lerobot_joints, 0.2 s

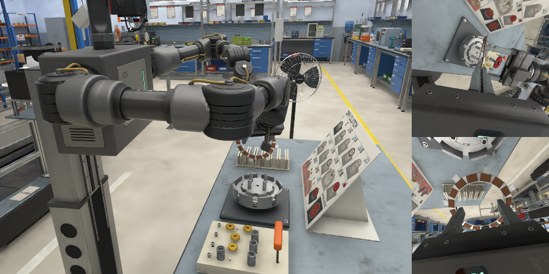R joints 89 13 -92 87 -48 22 66, 508 91 201, -21 68 -71, -96 -29 0, 74. L joints 103 52 -104 124 -37 5 1, 493 146 242, 21 -68 -71, 20 -68 71, 3. Torso joints 817. Base. Camera 493 -869 575, -15 92 -36, 99 15 -2
{"right_j1.pos": 89.2, "right_j2.pos": 12.8, "right_j3.pos": -91.6, "right_j4.pos": 87.3, "right_j5.pos": -48.2, "right_j6.pos": 21.7, "right_j7.pos": 65.5, "right_grip.pos": 67, "left_j1.pos": 103.0, "left_j2.pos": 52.5, "left_j3.pos": -104.2, "left_j4.pos": 123.9, "left_j5.pos": -37.4, "left_j6.pos": 4.7, "left_j7.pos": 1.3, "left_grip.pos": 2, "t1.pos": 817.1, "forward.pos": 0.0, "left.pos": 0.0, "turn_left.pos": 0.0}

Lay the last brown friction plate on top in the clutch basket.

{"right_j1.pos": 88.9, "right_j2.pos": 12.4, "right_j3.pos": -91.6, "right_j4.pos": 87.1, "right_j5.pos": -48.1, "right_j6.pos": 21.4, "right_j7.pos": 65.5, "right_grip.pos": 67, "left_j1.pos": 103.0, "left_j2.pos": 52.5, "left_j3.pos": -104.1, "left_j4.pos": 123.9, "left_j5.pos": -37.4, "left_j6.pos": 4.7, "left_j7.pos": 1.3, "left_grip.pos": 0, "t1.pos": 817.2, "forward.pos": 0.0, "left.pos": 0.0, "turn_left.pos": 0.0}
